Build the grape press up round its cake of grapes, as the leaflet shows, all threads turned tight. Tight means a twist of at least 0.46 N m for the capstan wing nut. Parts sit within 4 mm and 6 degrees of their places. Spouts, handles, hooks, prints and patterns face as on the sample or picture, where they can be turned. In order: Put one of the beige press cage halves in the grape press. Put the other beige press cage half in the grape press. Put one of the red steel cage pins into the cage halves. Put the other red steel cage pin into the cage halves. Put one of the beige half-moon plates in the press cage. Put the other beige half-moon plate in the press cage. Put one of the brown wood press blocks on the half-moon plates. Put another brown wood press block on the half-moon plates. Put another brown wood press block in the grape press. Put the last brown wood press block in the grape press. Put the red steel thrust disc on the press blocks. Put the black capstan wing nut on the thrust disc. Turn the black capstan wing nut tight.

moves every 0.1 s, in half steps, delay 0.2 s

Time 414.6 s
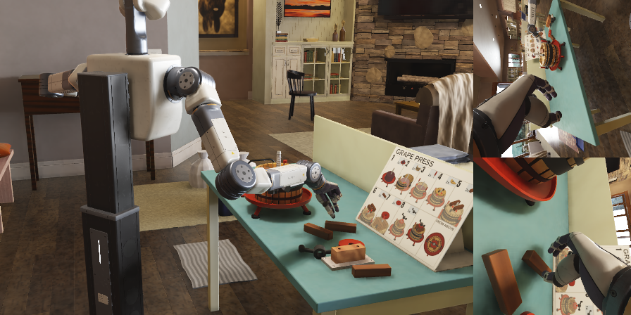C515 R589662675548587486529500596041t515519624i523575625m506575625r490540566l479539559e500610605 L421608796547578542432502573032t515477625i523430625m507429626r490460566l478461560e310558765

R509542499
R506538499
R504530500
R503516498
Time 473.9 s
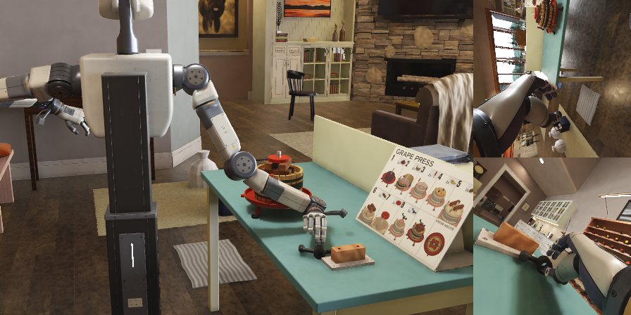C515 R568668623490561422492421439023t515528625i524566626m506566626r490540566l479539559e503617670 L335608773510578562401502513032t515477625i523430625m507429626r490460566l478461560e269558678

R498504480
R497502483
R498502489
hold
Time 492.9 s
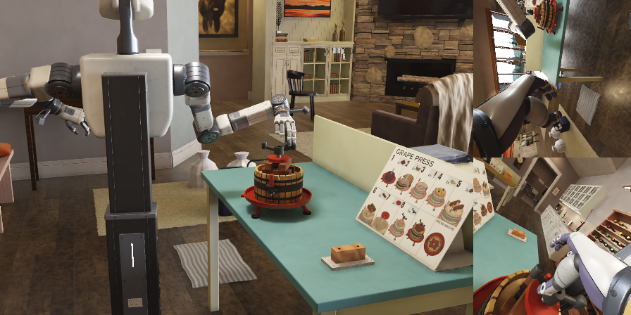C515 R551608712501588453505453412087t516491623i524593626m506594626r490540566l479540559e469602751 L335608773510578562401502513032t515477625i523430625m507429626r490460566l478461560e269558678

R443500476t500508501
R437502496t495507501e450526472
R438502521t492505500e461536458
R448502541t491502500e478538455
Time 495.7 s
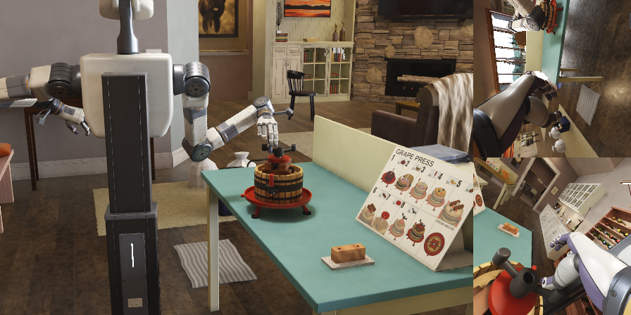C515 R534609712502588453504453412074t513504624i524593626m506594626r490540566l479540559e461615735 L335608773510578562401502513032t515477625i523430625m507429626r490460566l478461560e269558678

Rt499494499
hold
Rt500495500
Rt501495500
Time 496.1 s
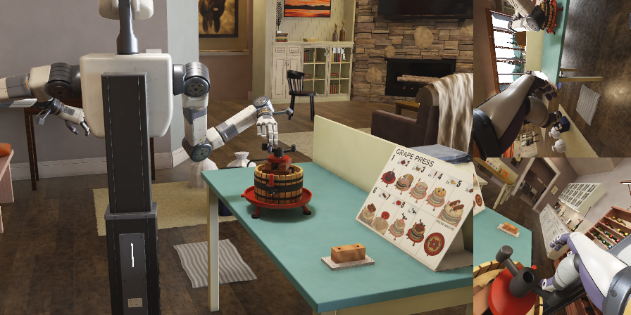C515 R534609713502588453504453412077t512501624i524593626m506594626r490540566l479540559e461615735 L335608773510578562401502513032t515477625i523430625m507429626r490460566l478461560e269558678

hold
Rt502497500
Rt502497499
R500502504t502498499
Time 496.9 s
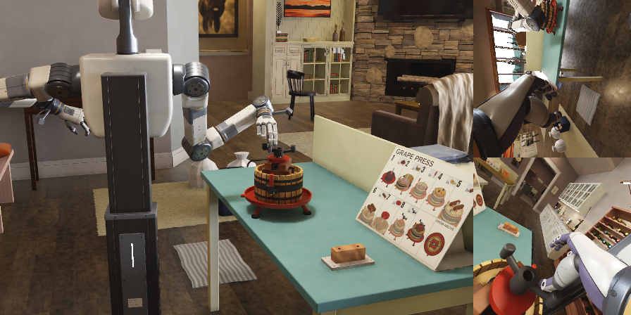C515 R534609715502588453504453412077t516501624i524593626m506594626r490540566l479540559e460614736 L335608773510578562401502513032t515477625i523430625m507429626r490460566l478461560e269558678

R529502548e501450560
R544504541t499492499e513446560
R556504527t500489499e522446557
R561504508t501488499e530456542
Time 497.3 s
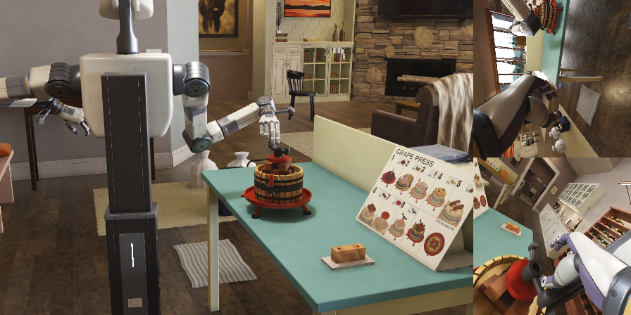C515 R539609722501588453504453412071t514507625i524593626m506594626r490540566l479540559e461605747 L335608772510577563401502513032t515477625i523430625m507429626r490460566l478461560e269558678

R557502482t502493499e537480519
R548502459e535500500
R531502444t504500500
R509502438t504502501
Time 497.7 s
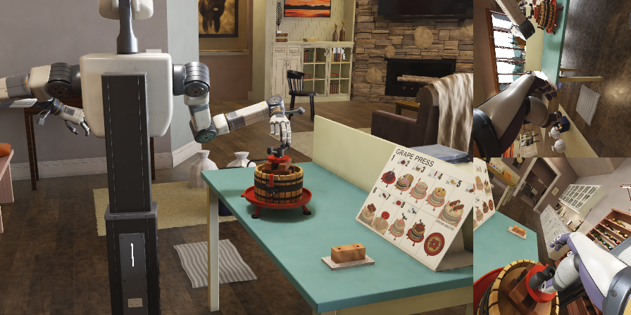C515 R550610721501588453505453412083t513495623i524593626m506594626r490540566l479540559e468600752 L335608773510578562401502513032t515477625i523430625m507429626r490460566l478461560e269558678

R487502440t504504501
R469500449t503506501
R454500462t501507501
R444500478t499507501
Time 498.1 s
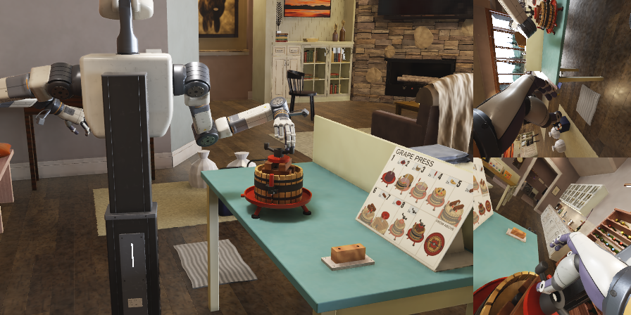C515 R549610709502588453505453412083t518495624i524593626m506594626r490540566l479540559e467604749 L335608773510578562401502513032t515477625i523430625m507429626r490460566l478461560e269558678

R439500500t496506500e452526471
R441500519t494504500e462536457
R451502539t493502500e480536456
R468504552t493500500e500528465
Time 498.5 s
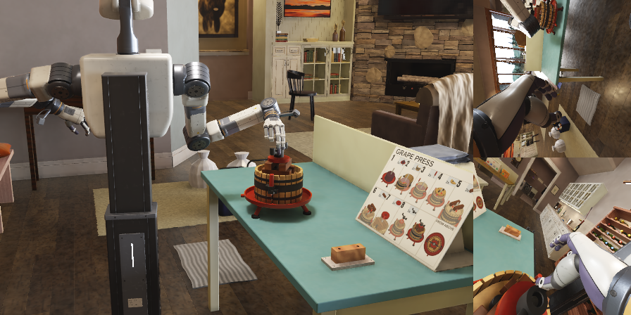C515 R538610708502588453504453412075t520504624i524593626m506594626r490540566l479540559e458609743 L335608773510578562401502513032t515477625i523430625m507429626r490460566l478461560e269558678

R490504560t494497500e520518479
R510504559t495495499e519490512
R529502552t496493499e515462547
R542504542t497491499e515448563
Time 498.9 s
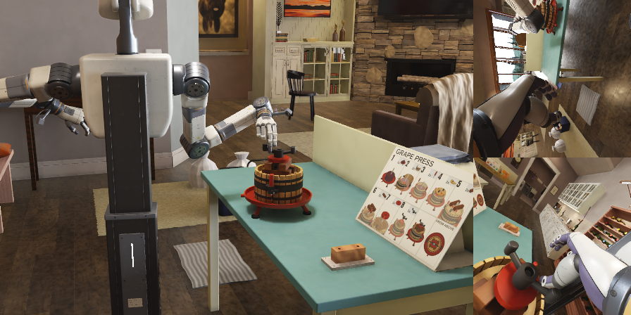C515 R535610718502588453504452412070t515508625i524593626m506594626r490540566l479540559e460612740 L335608772510578562401502513032t515477625i523430625m507429626r490460566l478461560e269558678

R554504531t499487499e523446561
R558504514t503484499e526450550
R552504497t505484499e525464534
R541504482t507488499e523484514
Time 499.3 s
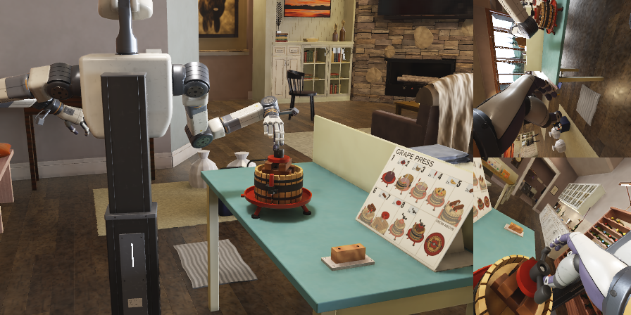C515 R543611724501588453504453412074t508504624i524593626m506594626r490540566l479540559e464602751 L334608773510578562401502513032t515477625i523430625m507429626r490460566l478461560e269558678

R526500477t507494499
R515498482t507499500
Rt506502500
Rt505504501
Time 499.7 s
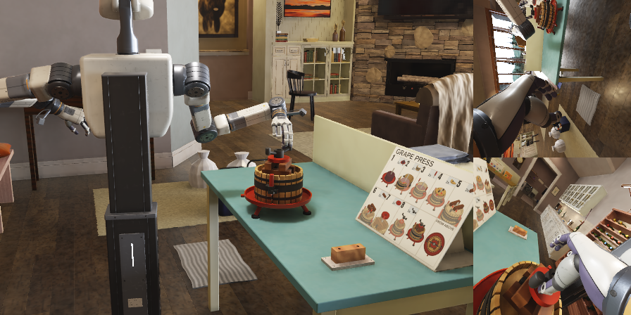C515 R549611720501588453505453412086t514492623i524593626m506594626r490540566l479540559e467600752 L335608773510578562401502513032t515477625i523430625m507429626r490460566l478461560e269558678

Rt504506501
R502500499t503506501
Rt503507501
Rt503507501
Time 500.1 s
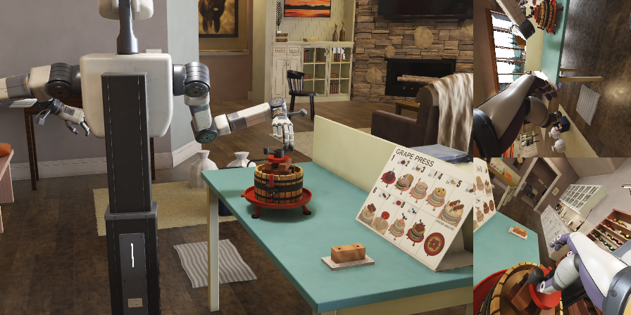C515 R550611720502588453505453412083t516495624i524593626m506594626r490540566l479540559e467600752 L335608773510578562401502513032t515477625i523430625m507429626r490460566l478461560e269558678

hold
Rt502507501
Rt501505501i500498500m500497500
R500484500t499504501i500491500m500495500
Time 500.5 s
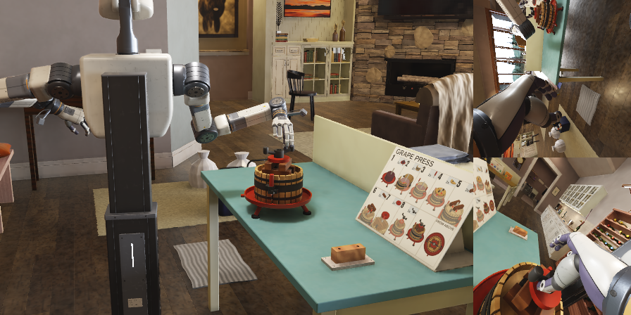C515 R550611720502588453505453412082t516496624i524593626m506594626r490540566l479540559e467600752 L335608773510578562401502513032t515477625i523430625m507429626r490460566l478461560e269558678

R498468504t499503501
R502454511504492502500t499503501i500497500m500495500
R508456516509482506500t500501500i500498499m500495499
R517476520511472510500t500503500i500500499m500499499
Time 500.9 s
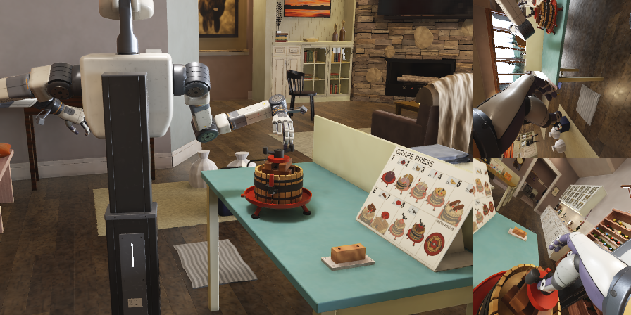C515 R550606721502589454506454412073t515499625i524586626m506588626r490540566l479540559e468598754 L335608773510578562401502513032t515477625i523430625m507429626r490460566l478461560e269558678

R522498522513466511500t500501500i500499500m500498500
R525514522512464509500t500508500i500499500m500500501
R528516523512462509500t500508501i499494500m500495500r500500499l500500499
R527514526511460507500t500501500i500499500m500499500r500500499l500499500
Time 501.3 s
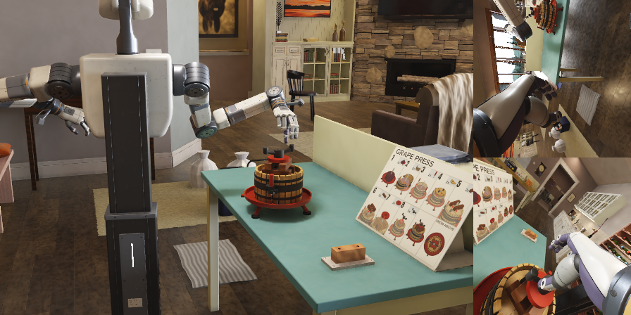C515 R554604726505592462529462412069t515501625i524585625m506585625r490540566l479540559e466596756 L335608773510578562401502513032t515477625i523430625m507429626r490460566l478461560e269558678

R525510527512460504500t500503500r500501500
R525508529511460503500t500501499m500501500r500500501
R526504531511460503500e486494504
R525502534507462500500t500499500e486494504
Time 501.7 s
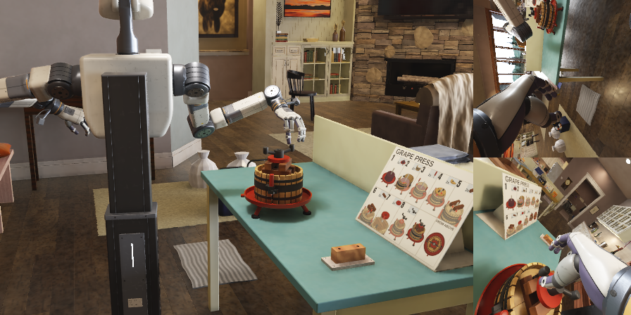C515 R560607731510595472554471421062t515507625i524584625m506584625r490540566l479539559e463596756 L335608773510578562401502513032t515477625i523430625m507429626r490460566l478461560e269558678

R524500537508462498500t500502500
R523496538507460496500
R523490538508460493500
R520486537506460491500
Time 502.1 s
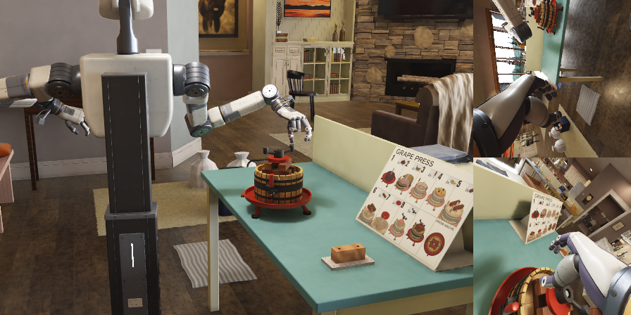C515 R565607739517597481573474437060t515508624i524584625m506584625r490540567l479539559e460595756 L335608773510578562401502513032t515477625i523430625m507429626r490460566l478461560e269558678

R519484540505460490500
R519478540503462486500
R519474540504464484500
R518468538504464479500e498522480
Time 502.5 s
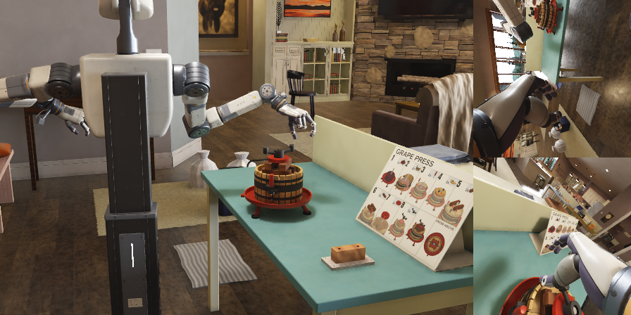C515 R569603747528596490586471458060t515509624i524584625m506584625r490540567l479539559e458596755 L335608773510578562401502513032t515477625i523430625m507429626r490460566l478461560e269558678

R516464537503466477500e509542464
R513458537502468476500e513546459
R512454535501470474500e512538465
R511448530501472471500
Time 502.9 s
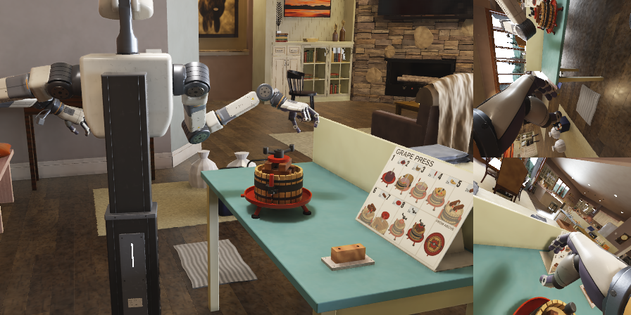C515 R573596755543590500588458479060t515509624i524584625m506584625r490540567l479539559e459603750 L335608773510578562401502513032t515477625i523430625m507429626r490460566l478461560e269558678

R508444528502474468500
R505436523503478466500
R504434519502482464500
R502430511502486461500
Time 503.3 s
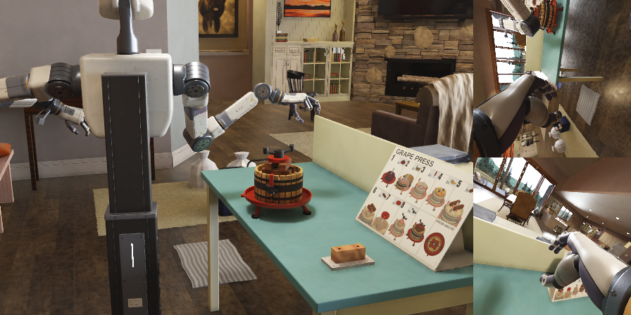C515 R576584762560579509580440493060t515509624i524584625m506584625r490540567l479539559e461608744 L335608773510578562401502513032t515477625i523430625m507429626r490460566l478461560e269558678

R499428505501490460500
R496424498501494460500
R494422490504498460500
R490424480504504460500
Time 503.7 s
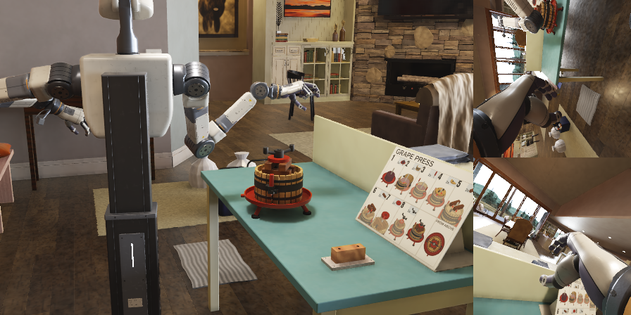C515 R576569763579560515561421499060t515509624i524584625m506584625r490540567l479539559e464613738 L335608773510578562401502513032t515477625i523430625m507429626r490460566l478461560e269558678

R488426472505510462500
R487432466506516464500
R484434458509520464500e473484521
R482440450510524466500e471480525
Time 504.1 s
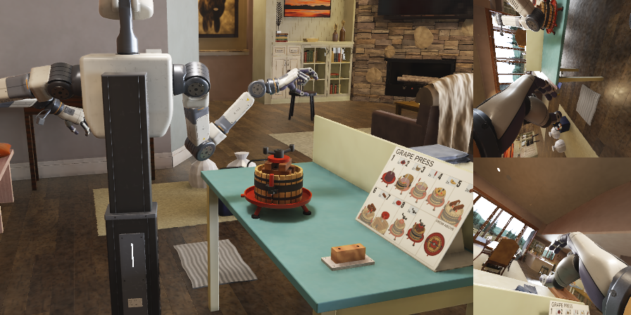C515 R575553758592537511538408493060t515509624i524584625m506584625r490540567l479539559e463614737 L335608773510578562401502513032t515477625i523430625m507429626r490460566l478461560e269558678

R481448446510526470500e476484519
R487466459507520481500
R495486480
hold
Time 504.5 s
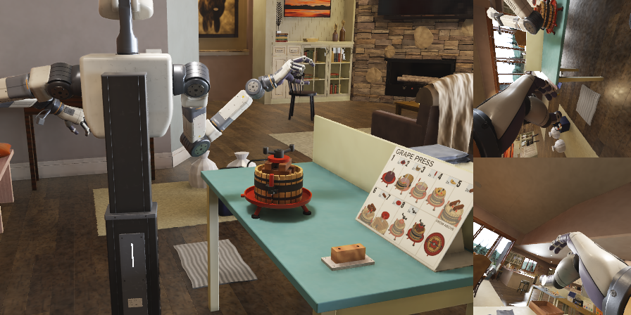C515 R571542748598518498517403483060t515509624i524584625m506584625r490540567l479539559e458611741 L335608773510578562401502513032t515477625i523430625m507429626r490460566l478461560e269558678

hold
hold
R492488475506512494500e518516480
R482478448511526487500e532530464
R478476429515534486500e536530462
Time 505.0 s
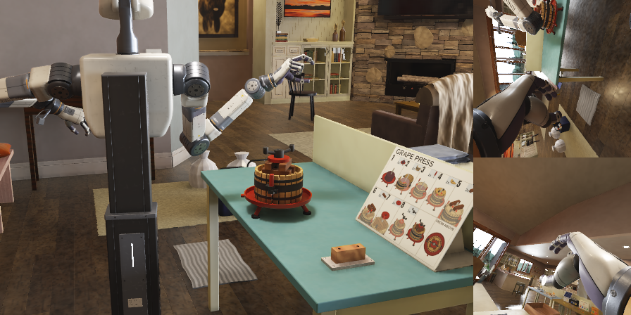C515 R571541747598517497516403482060t515509624i524584625m506584625r490540567l479539559e459611740 L335608773510578562401502513032t515477625i523430625m507429626r490460566l478461560e269558678

R478484429517536490500e528518473
R477496432517536494500e520508486
R477506435519536500500e512502497
R478514436521536504500e505494509
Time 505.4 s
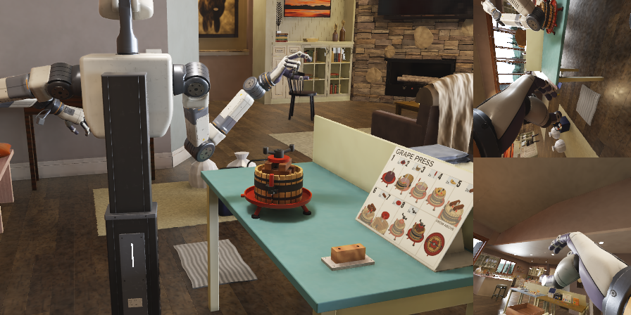C515 R567537732596511476503405469060t515509624i524584625m506584625r490540567l479539559e465616734 L335608773510578562401502513032t515477625i523430625m507429626r490460566l478461560e269558678

R480520440521534508500
R480530444522532513500
R482538450524530516500
R483544456524528520500
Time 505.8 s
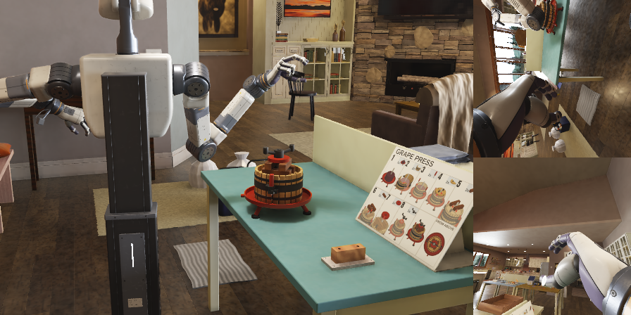C515 R562540719588518456497410456060t515509624i524584625m506584625r490540567l479539559e464614737 L335608773510578562401502513032t515477625i523430625m507429626r490460566l478461560e269558678

R483546461525526522500
R483550468524524525500
R484554474524520525500
R486556480525516527500
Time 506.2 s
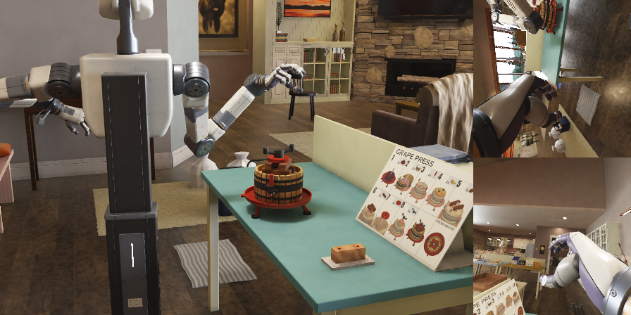C515 R558550710575538445499418442060t515509624i524584625m506584625r490540567l479539559e462609743 L335608773510578562401502513032t515477625i523430625m507429626r490460566l478461560e269558678

R486556488527514528500
R487556494526512531500
R487558498526508531500e498474524
R487558506526504531500e501476521
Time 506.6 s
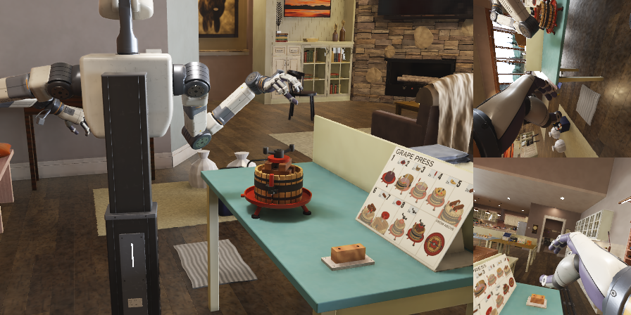C515 R554562706559560446506430428060t515509624i524584625m506584625r490540567l479539559e459602750 L335608773510578562401502513032t515477625i523430625m507429626r490460566l478461560e269558678

R487556510526502531500
R489554516527500533500
R488552519527498533500
R487550524526496531500e504476519
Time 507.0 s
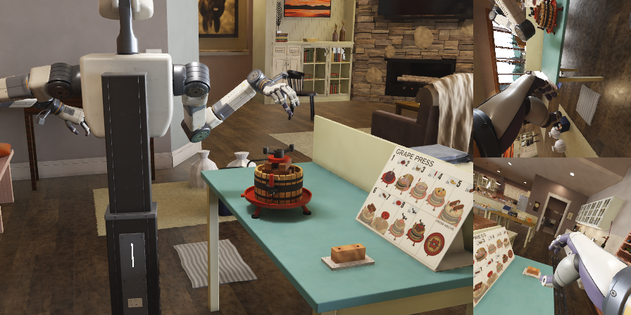C515 R551575708542580458517447417060t515509624i524584625m506584625r490540567l479539559e458596755 L335608773510578562401502513032t515477625i523430625m507429626r490460566l478461560e269558678

R487548529526492531500e506486510
R489546532525490529500
R490544534525488529500
R488540538525486529500
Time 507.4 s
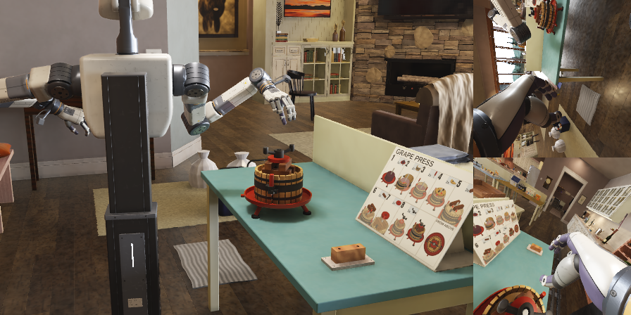C515 R548585714524594475530468410060t515509624i524584625m506584625r490540567l479539559e458591759 L335608773510578562401502513032t515477625i523430625m507429626r490460566l478461560e269558678

R486538539525486529500
R488550535522486524500
R490564530519488519500e495506496
R495562519512492512500e498538478
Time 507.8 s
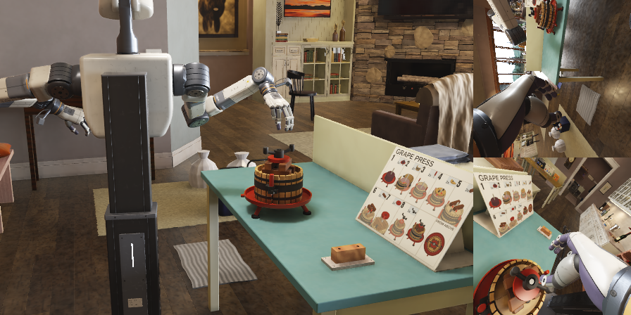C515 R545594722506600492542491410060t515509624i524584625m506584625r490540567l479539559e457584763 L335608773510578562401502513032t515477625i523430625m507429626r490460566l478461560e269558678

R498548508e503550470
R500526500e503534477
R499510498e501514490
Re499502498
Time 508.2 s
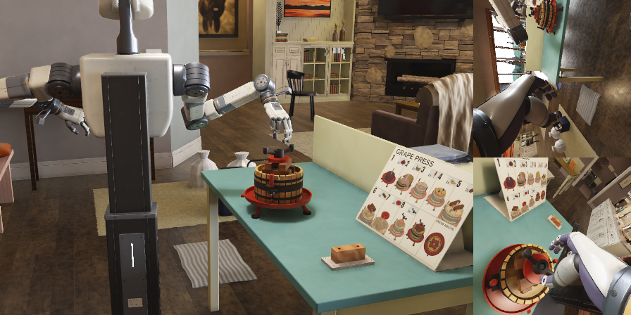C515 R543605726499600499547500412060t515509624i524584625m506584625r490540567l479539559e457592759 L335608773510578562401502513032t515477625i523430625m507429626r490460566l478461560e269558678

hold
hold
hold
R501510502501492502500e497514490
